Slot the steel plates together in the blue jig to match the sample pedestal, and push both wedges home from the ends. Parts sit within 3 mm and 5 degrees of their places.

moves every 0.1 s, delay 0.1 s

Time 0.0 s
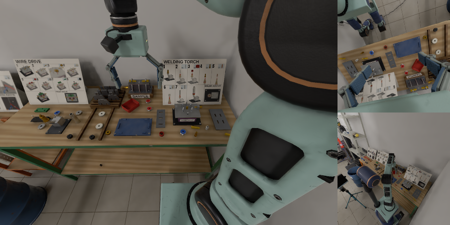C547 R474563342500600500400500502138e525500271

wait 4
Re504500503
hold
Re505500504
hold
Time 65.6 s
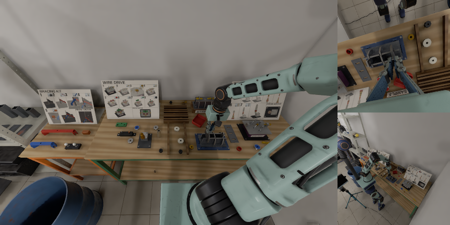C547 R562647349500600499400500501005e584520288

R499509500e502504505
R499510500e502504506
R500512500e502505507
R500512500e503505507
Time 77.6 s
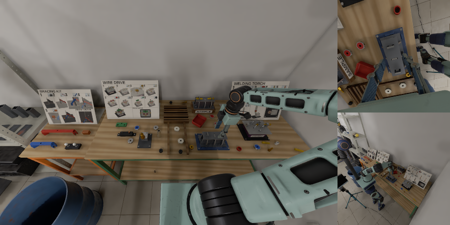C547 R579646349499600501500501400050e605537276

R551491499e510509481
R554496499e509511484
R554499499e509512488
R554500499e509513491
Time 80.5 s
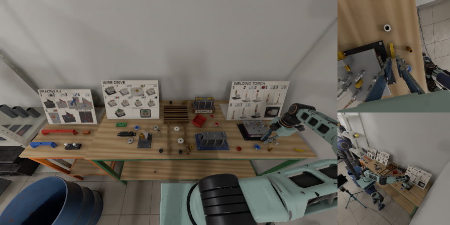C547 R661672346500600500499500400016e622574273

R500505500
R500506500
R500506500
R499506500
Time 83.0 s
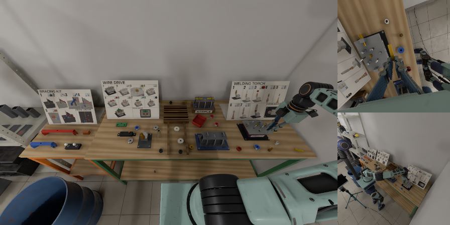C547 R648641347501600501494501400009e617554267

R447496503499503501500e492483495
R447499503500502501500e492484498
R446500503500502501500e491485500
R445501503500503501500e491486503
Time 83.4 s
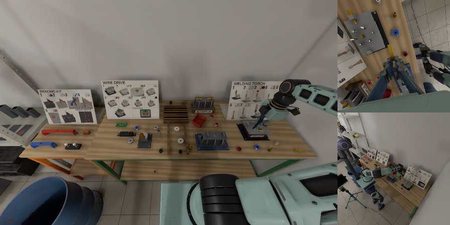C547 R622639348501600500489500401009e611543265

R446501503500503501500e491486505
R447500502500502501500e491487508
R446500502500502501500e490487511
R446500503500503501500e489487513
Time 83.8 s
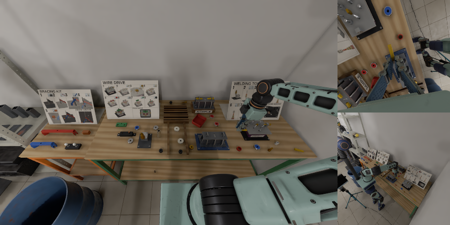C547 R598639349500600500485500401009e607537268

R447500503500503501500e488488515
R447500503500502501500e488489517
R446500503500502501500e487490519
R447500503500503501500e486490522
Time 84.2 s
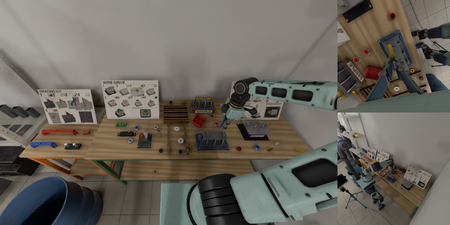C547 R577639351500600500482500402009e603532274

R447504503500503501500e485492525
R450510502500503501500e485495528
R455520502500503501500e487501531
R465527502e491507532
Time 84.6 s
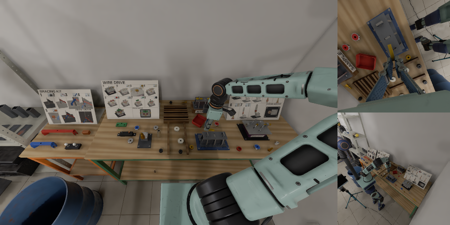C547 R555642352500600500477500403009e596529285

R479528501501501501500e496510525
R490523500501501501500e499509516
R497513500e500506508
R500504500500501500500e500502502
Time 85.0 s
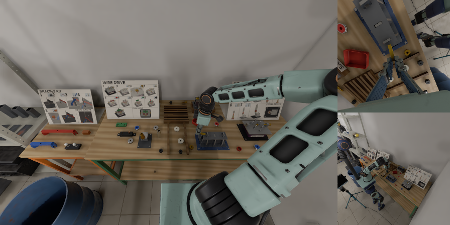C547 R546653352499600500475500403009e593533297

hold
hold
hold
R502501500
R504502500
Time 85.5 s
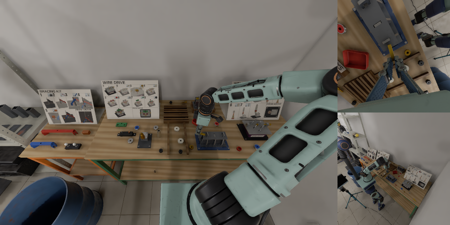C547 R547653352499600500475500403009e593533297

R505503500
R505502500
R504501501
R503500501
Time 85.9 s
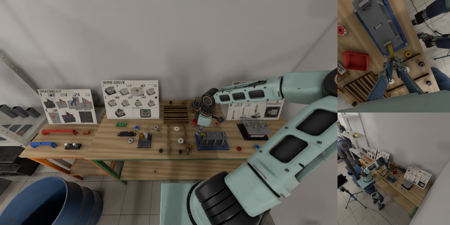C547 R549654352499600500475500403009e594533297

R503500500500497500500
R502500497500493500500
R502500496500490499500
R503500495500489499500
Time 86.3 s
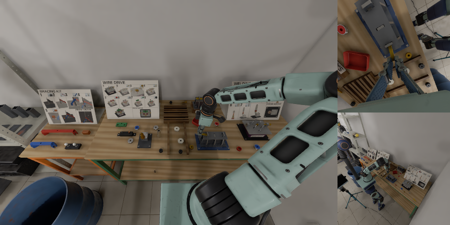C547 R550654352499600500479499402009e595534296

R504500496500490500500
R505500497500491501500
R505500497500492500500
R505500498500495500500
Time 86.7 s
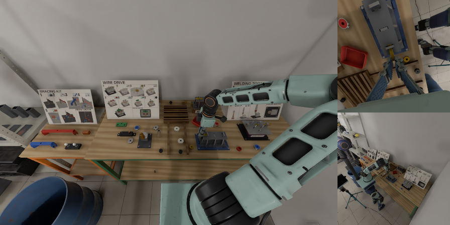C547 R551654350499600500494500400009e596534294

R505500499e505503497
R506501500e505504497
R506501500
R505500500
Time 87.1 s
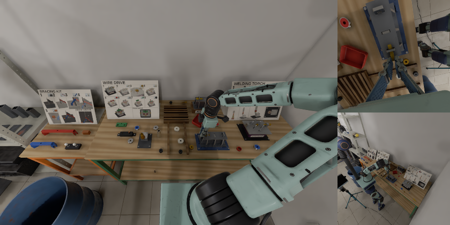C547 R553655349499600500499500400009e598535292

R506500500
R506500500
R506500499
R504500499
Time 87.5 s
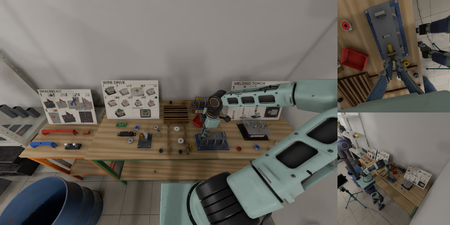C547 R556655349499600500499500400009e599535290

hold
hold
R500500501500500499517
hold
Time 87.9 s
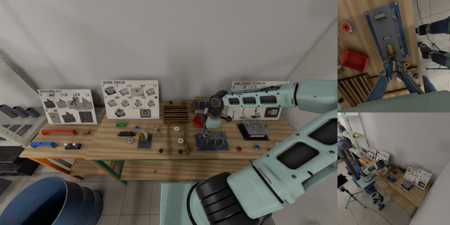C547 R557655349499600500499500400009e599535290

R500500500500500500500
hold
hold
R499492500
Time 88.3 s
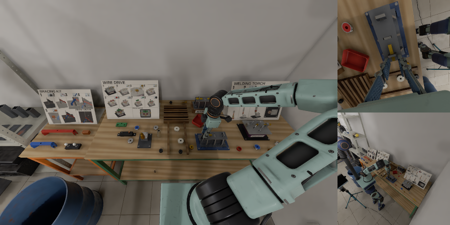C547 R557655349499600500499500400026e599535291

R500481500500500500492
R510475498499501498500
R524475498499503496500e497488482
R538481497499504495500e500492480
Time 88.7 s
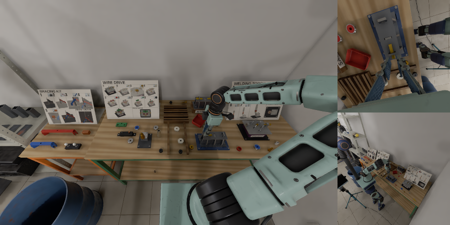C547 R559648349501600499498499400018e598531287

R547489495498504494500e502495481
R552495495498503494500e504498483
R553498496499503495500e506501484
R554500495500503495500e507503485
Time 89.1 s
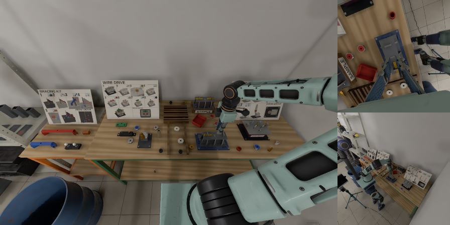C547 R581642347509600497492498400018e600529276

R553500495500502495500e507504486
R553500495499502496500
R554500496499502496500
R555500495500503495500
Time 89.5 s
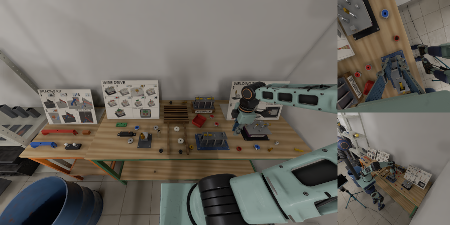C547 R604642345515599496488497401018e603532271

R552500495500502495500e507508492
R552499496500502496500e509511494
R554500495499502496500e509510496
R554499495499502495500e508510498
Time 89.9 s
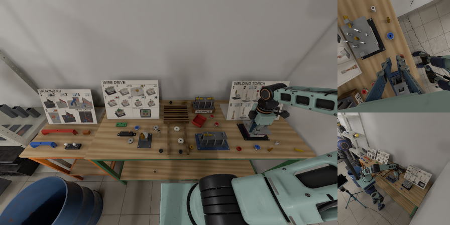C547 R628642342520598494484498401018e606536268

R552500496500502495500e508511499
R553500496500503495500e508512500
R553500495500503496500e508513502
R552500496500502496500e508514503
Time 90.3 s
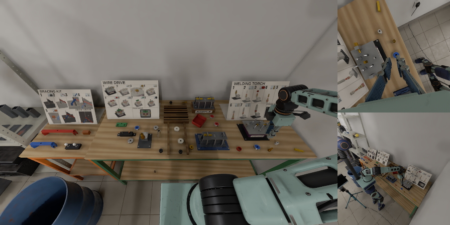C547 R648642340525597493481498402018e609540268

R553499496500502495500e508516505
R553499496500502495500e508517507
R553500496500502495500e509519509
R553501496499503494500e508520512
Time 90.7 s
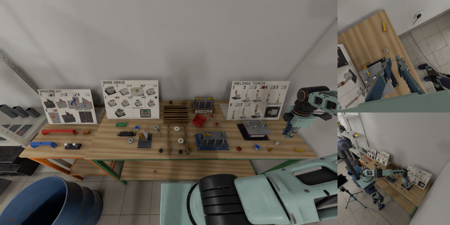C547 R674642337530595491477498403018e614550271

R553504496499503493500e507522514
R550512497500503494500
R545522497500502495500
R536533498500501495500
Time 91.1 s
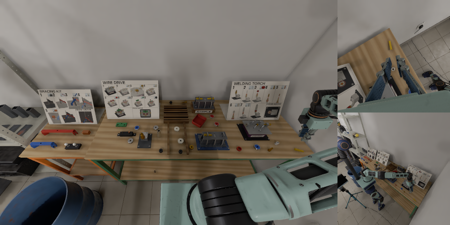C547 R697646335536593488472498404018e618562279

R524540500501501496500
R513537501501501497500
R505528502e503519503
R500516502500500498500
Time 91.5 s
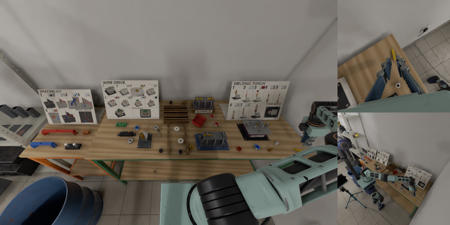C547 R706661334539591487471499404018e620574283

hold
hold
hold
R501508499
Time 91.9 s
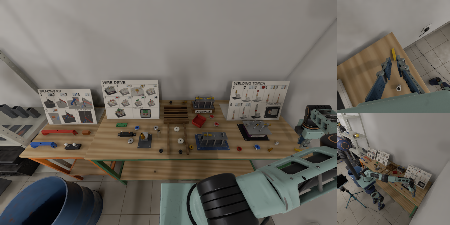C547 R706664335541591487471500404018e620574283

R501515499
R500519500501499500500
R499519501
R499518499
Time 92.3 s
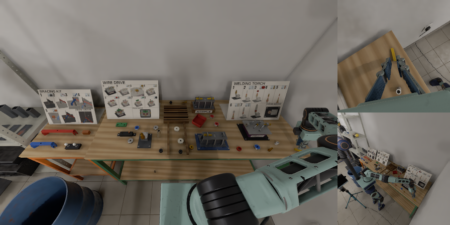C547 R706669334541591488471500404018e620577283

R500514500
R500508500
hold
hold
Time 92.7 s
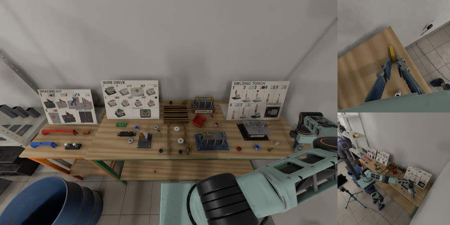C547 R706675334541591488472500404018e620580283

hold
R500501500
R500503501
R500505501
R500506500
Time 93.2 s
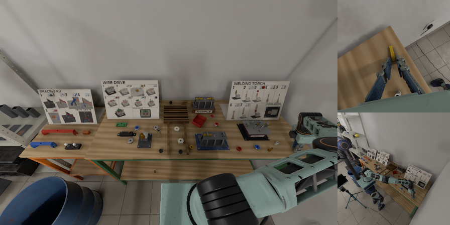C547 R706676334541591489472501404018e620581284

R500504500
R500500500
hold
hold
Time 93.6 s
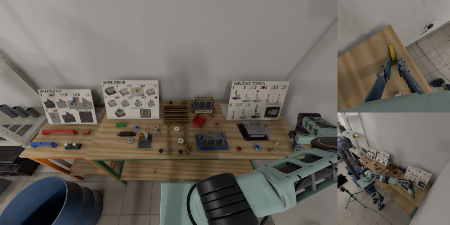C547 R706677334541591488472500404018e620581284

hold
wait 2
R500500500500500500482
hold
hold
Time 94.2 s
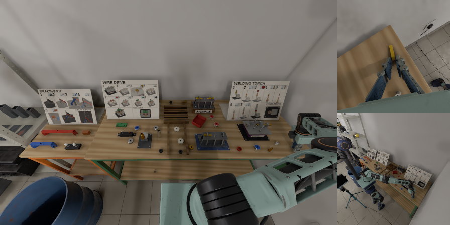C547 R706677334541591488472500404010e620581284

hold
hold
hold
R500488500501502500500
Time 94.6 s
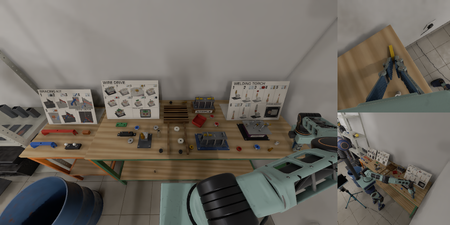C547 R706677334541591488472500404009e620581284

R500473500502505501500
R500457499503510503500
R498450499505515504500
R492447502506517504500
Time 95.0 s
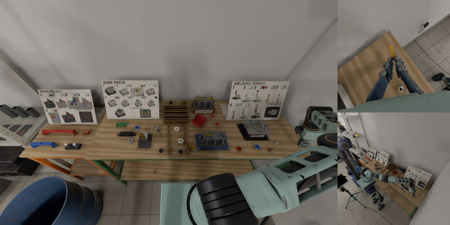C547 R706663334537592488461504408009e620576284

R485448503506518504500e495477498
R476457504505519504500
R470470504503522504500
R467481506501526503500
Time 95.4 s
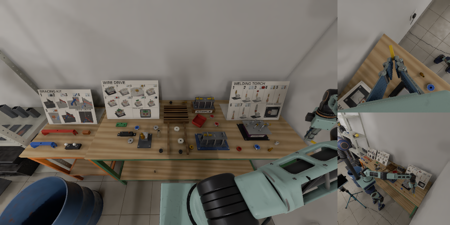C547 R696642336528595486434508426009e617563283

R464489506500530503500
R457496507499532504500
R450498508499533504500
R445500509499532504500e494492508
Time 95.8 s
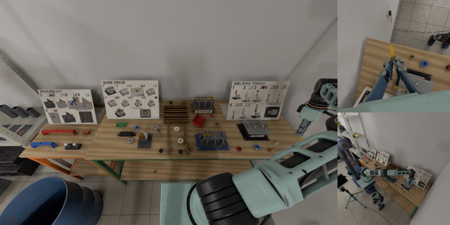C547 R681639339516596477409505458009e614559288

R443500509499532504500e496493504
R443501508499532504500e496492503
R443501509499532505500e495492502
R443501510499532505500e496492500
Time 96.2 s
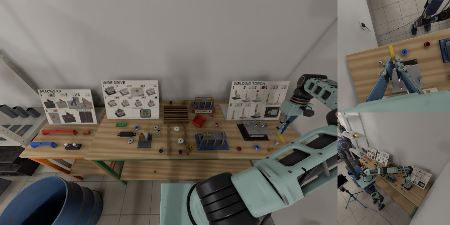C547 R654638343498596472401500510009e611553290

R442501510499532504500e496490497
R443501510499532504500e496488494
R443501509499532504500e496487492
R450501509500532504500
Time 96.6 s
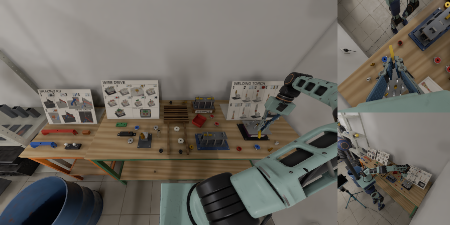C547 R629639348481595476417497555009e609548287

R457503508500532504500
R465504506500532505500
R471508505499530504500
R470519505497525504500e502501497
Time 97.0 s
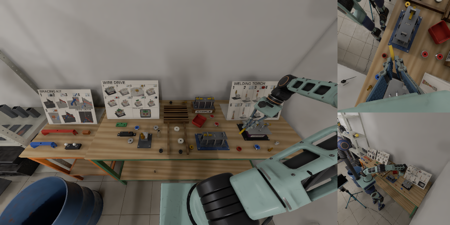C547 R615640350468594486446494584009e608543284

R467528506495520504500e504509505
R476530505494516504500
R489525502496511503500
R497515501498506502500
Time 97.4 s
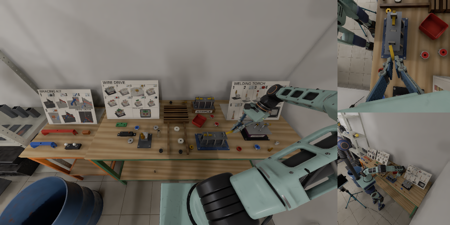C547 R603652353459591489473499596009e609547286

hold
hold
hold
hold
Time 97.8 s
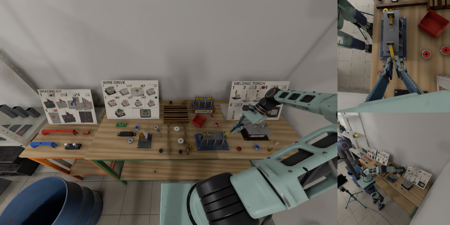C547 R603654353459590489475500597009e609548287

R500501499
R499502499
R498502499
R497502500
R497501501
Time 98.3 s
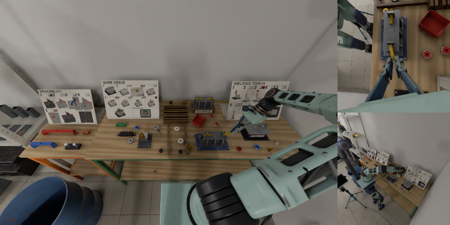C547 R602654352459590489475500597009e609548287

R497500501500501500500
R498500499500505500500
R499500496500508500500
R499500495500509500500
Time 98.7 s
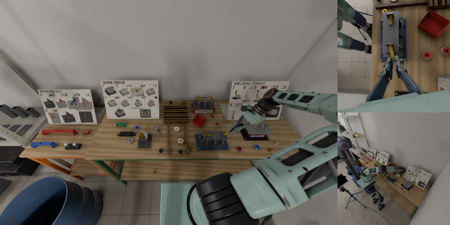C547 R601655352458590491480500598009e609546285

R498500495500509500500
R497500495500509500500
R496500496500508500500e500495489
R496500496500507500500
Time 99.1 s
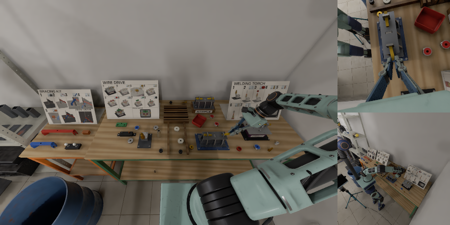C547 R600655350458591497492500600009e609544282

R496500497500506500500
R495500499
R494500500
R494500500
